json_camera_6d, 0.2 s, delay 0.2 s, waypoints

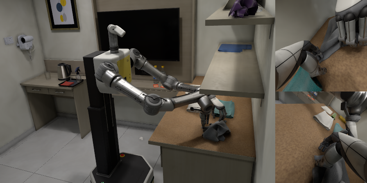R 457 228 1688, 7 93 36, 30 -36 88, 38, tips 14 24 135, 25 77 135, 6 78 135, -11 77 132. L 584 195 1778, 8 94 33, -61 -22 76, 37, tips 14 -24 134, 25 -78 136, 7 -78 135, -11 -78 131. Base. Camera 887, -7 -93 -36
{"right": {"position": [0.457, 0.228, 1.688], "rotation": [-0.953, -0.048, 0.300, 0.297, -0.365, 0.883], "gripper": 0.038, "thumb": [0.014, 0.024, 0.135], "index": [0.025, 0.077, 0.135], "middle": [0.006, 0.078, 0.135], "ring": [-0.011, 0.077, 0.132]}, "left": {"position": [0.584, 0.195, 1.778], "rotation": [-0.789, 0.268, -0.553, -0.609, -0.216, 0.763], "gripper": 0.037, "thumb": [0.014, -0.024, 0.134], "index": [0.025, -0.078, 0.136], "middle": [0.007, -0.078, 0.135], "ring": [-0.011, -0.078, 0.131]}, "base": [0.000, 0.000, 0.000]}

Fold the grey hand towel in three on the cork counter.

{"right": {"position": [0.457, 0.234, 1.690], "rotation": [-0.953, -0.048, 0.300, 0.297, -0.365, 0.883], "gripper": 0.038, "thumb": [0.014, 0.023, 0.134], "index": [0.025, 0.078, 0.136], "middle": [0.006, 0.078, 0.135], "ring": [-0.011, 0.078, 0.132]}, "left": {"position": [0.591, 0.198, 1.770], "rotation": [-0.792, 0.268, -0.548, -0.605, -0.223, 0.765], "gripper": 0.037, "thumb": [0.014, -0.024, 0.134], "index": [0.025, -0.077, 0.135], "middle": [0.007, -0.078, 0.136], "ring": [-0.011, -0.079, 0.131]}, "base": [0.000, 0.000, 0.000]}
